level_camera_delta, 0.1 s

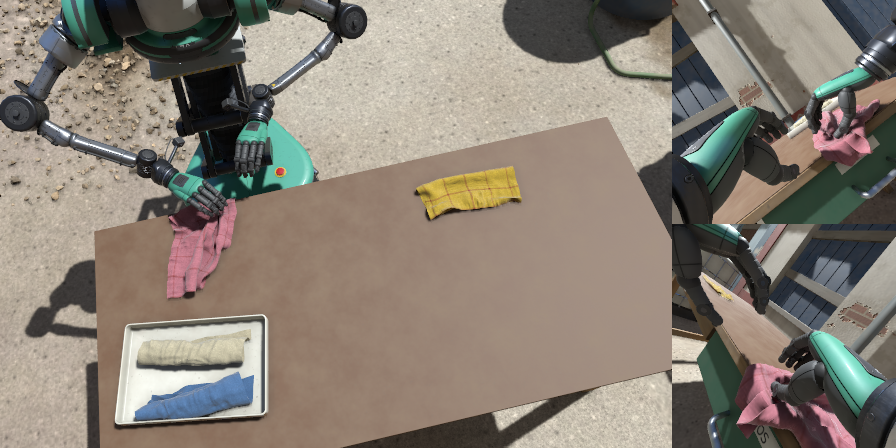R -419 1323 683, 57 75 -33, 65 -66 -38, 33, tips 15 23 124, 21 71 125, 4 70 125, -13 71 121, -28 73 109. L -342 1287 767, -12 63 -77, 9 78 62, 51, tips 14 -14 125, 21 -80 125, 4 -80 125, -13 -80 121, -28 -82 109. Base. Camera 2154, -6 91 42, 100 7 0

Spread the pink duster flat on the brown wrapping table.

R500501500500500500505t501495501m500500500l500500500 L481515501498500501501t500500500i500500500m500500500r500500500l500500500 B500500500
